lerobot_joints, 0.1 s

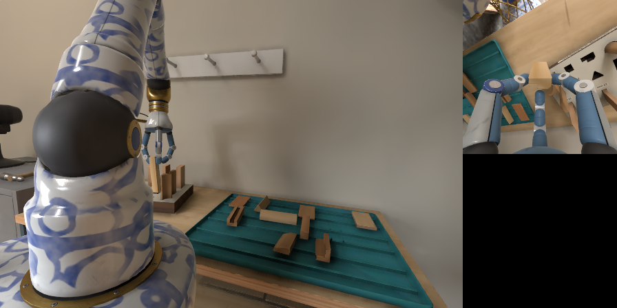R joints -23 28 7 94 -4 71 -7, 439 200 183, -19 -12 -98, 76 61 -22, 30, tips 0 -25 147, 22 14 147, -15 9 143. Torso joints 587. Base. Camera -145 -261 314, 93 35 -15, 35 -93 3
{"j1.pos": -23.5, "j2.pos": 27.9, "j3.pos": 6.5, "j4.pos": 94.1, "j5.pos": -3.9, "j6.pos": 70.8, "j7.pos": -7.2, "grip.pos": 21, "thumb_x.pos": 0.0, "thumb_y.pos": -25.4, "thumb_z.pos": 146.7, "index_x.pos": 22.2, "index_y.pos": 13.7, "index_z.pos": 146.7, "middle_x.pos": -15.1, "middle_y.pos": 8.7, "middle_z.pos": 143.4, "t1.pos": 587.0, "forward.pos": 0.0, "left.pos": 0.0, "turn_left.pos": 0.0}

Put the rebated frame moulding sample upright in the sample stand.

{"j1.pos": -23.4, "j2.pos": 30.3, "j3.pos": 11.2, "j4.pos": 90.0, "j5.pos": -4.3, "j6.pos": 69.0, "j7.pos": -19.5, "grip.pos": 11, "thumb_x.pos": 0.0, "thumb_y.pos": -17.7, "thumb_z.pos": 143.8, "index_x.pos": 15.6, "index_y.pos": 3.3, "index_z.pos": 142.6, "middle_x.pos": -14.9, "middle_y.pos": 8.5, "middle_z.pos": 143.3, "t1.pos": 587.0, "forward.pos": -0.1, "left.pos": 0.0, "turn_left.pos": 0.0}
